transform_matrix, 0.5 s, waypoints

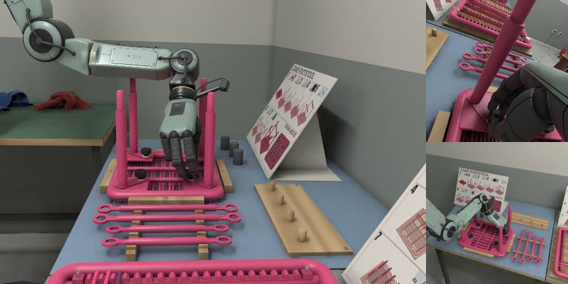R 634 -60 56, 18 -2 -98, -8 -100 0, 16, tips 15 40 148, 31 73 149, 8 76 149, -13 48 73. Base. Camera 833 -947 372, -16 95 -27, 98 18 3
matrix: 0.980 -0.075 0.185 0.634 -0.074 -0.997 -0.016 -0.060 0.186 0.002 -0.983 0.056; gripper: 0.016; thumb: 0.015 0.040 0.148; index: 0.031 0.073 0.149; middle: 0.008 0.076 0.149; ring: -0.013 0.048 0.073
base: 0.000 0.000 0.000

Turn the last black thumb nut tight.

matrix: 0.886 -0.435 0.159 0.633 -0.428 -0.900 -0.076 -0.061 0.176 -0.001 -0.984 0.055; gripper: 0.001; thumb: 0.026 0.075 0.133; index: 0.028 0.057 0.143; middle: 0.007 0.057 0.141; ring: -0.013 0.050 0.068
